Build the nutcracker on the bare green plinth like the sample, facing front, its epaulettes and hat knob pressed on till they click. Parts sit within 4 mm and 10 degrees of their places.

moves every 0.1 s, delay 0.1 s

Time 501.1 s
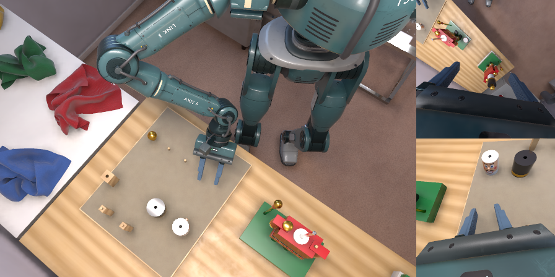C570 R501740304481572433404502529039e452654352 L615616258500600500599500490110e654577319

B490502500
B476506500
B461510500
B453512499
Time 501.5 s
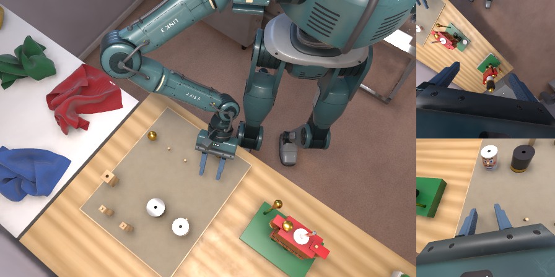C570 R503740310481572433404502529039e454654357 L616617263501600501599499490110e656577323

B454512499
B463510500
B478506500
hold
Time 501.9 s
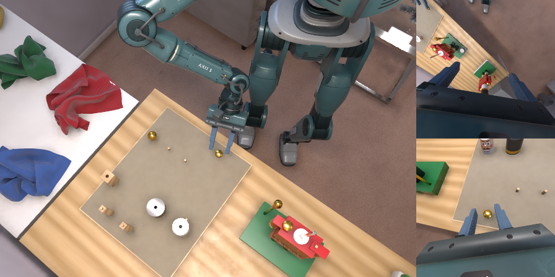C570 R510739329481571433404502529039e460654375 L623616282500600500599500490110e663577341

hold
hold
hold
hold
